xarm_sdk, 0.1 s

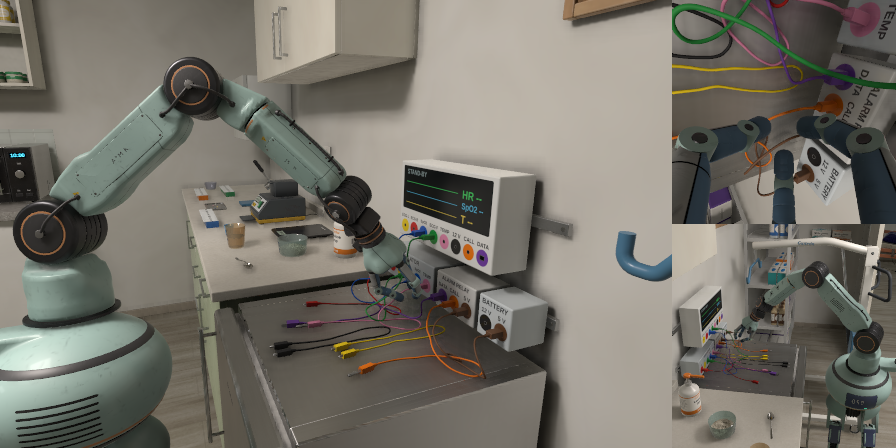R -220 -658 120, -3 -56 -83, -33 -78 53, 27, tips 0 -21 146, 18 10 146, -19 11 146. Base. Camera -951 -199 483, 90 -36 -24, -37 -93 0
arm.set_servo_cartesian([-220.0, -657.8, 120.4, 147.3, -9.3, -17.2])
arm.set_gripper_position(159)
arm.move_thumb(0.0, -21.1, 146.3)
arm.move_index(18.3, 10.3, 146.4)
arm.move_middle(-18.9, 10.8, 146.1)
base.move(0.0, 0.0, 0.0)

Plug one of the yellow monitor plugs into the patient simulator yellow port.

arm.set_servo_cartesian([-220.2, -646.7, 119.4, 151.9, -2.3, -8.2])
arm.set_gripper_position(156)
arm.move_thumb(0.0, -21.0, 146.2)
arm.move_index(17.8, 9.9, 146.2)
arm.move_middle(-18.7, 10.8, 146.2)
